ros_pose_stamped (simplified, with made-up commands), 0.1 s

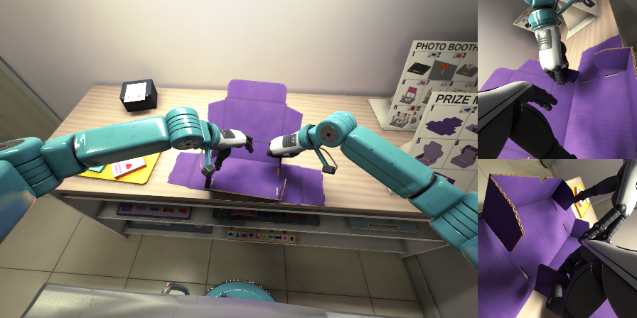R 544 -98 46, 35 -7 -93, 6 100 -6, 0, tips 16 37 106, 20 51 108, 7 45 63. L 497 48 83, 9 1 -100, -63 78 -5, 96, tips 15 10 123, 21 -106 124, 4 -106 126. Base. Head 5 54. Camera 151 6 563, 58 5 -81, 8 -100 0
right_pose: {position: {x: 0.5441, y: -0.0978, z: 0.0456}, orientation: {x: 0.025, y: 0.983, z: -0.034, w: 0.178}}
right_gripper: {position: 0.0000}
right_thumb: {thumb_x: 0.0161, thumb_y: 0.0369, thumb_z: 0.1060}
right_index: {index_x: 0.0195, index_y: 0.0509, index_z: 0.1078}
right_middle: {middle_x: 0.0065, middle_y: 0.0450, middle_z: 0.0626}
left_pose: {position: {x: 0.4971, y: 0.0480, z: 0.0830}, orientation: {x: -0.335, y: 0.941, z: -0.013, w: 0.044}}
left_gripper: {position: 0.0960}
left_thumb: {thumb_x: 0.0146, thumb_y: 0.0100, thumb_z: 0.1231}
left_index: {index_x: 0.0213, index_y: -0.1056, index_z: 0.1239}
left_middle: {middle_x: 0.0038, middle_y: -0.1058, middle_z: 0.1257}
base: {forward: 0.0000, left: 0.0000, turn_left: 0.000}
head: {pan: 0.079, tilt: 0.948}

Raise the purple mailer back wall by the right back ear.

right_pose: {position: {x: 0.5329, y: -0.0988, z: 0.0275}, orientation: {x: 0.021, y: 0.985, z: -0.037, w: 0.170}}
right_thumb: {thumb_x: 0.0204, thumb_y: 0.0596, thumb_z: 0.0917}
right_index: {index_x: 0.0234, index_y: 0.0314, index_z: 0.0922}
right_middle: {middle_x: 0.0065, middle_y: 0.0448, middle_z: 0.0629}
left_pose: {position: {x: 0.4918, y: 0.0744, z: 0.1060}, orientation: {x: -0.392, y: 0.919, z: -0.020, w: 0.033}}
left_thumb: {thumb_x: 0.0148, thumb_y: 0.0118, thumb_z: 0.1232}
left_index: {index_x: 0.0214, index_y: -0.1056, index_z: 0.1238}
left_middle: {middle_x: 0.0036, middle_y: -0.1060, middle_z: 0.1254}
head: {pan: 0.078, tilt: 0.949}
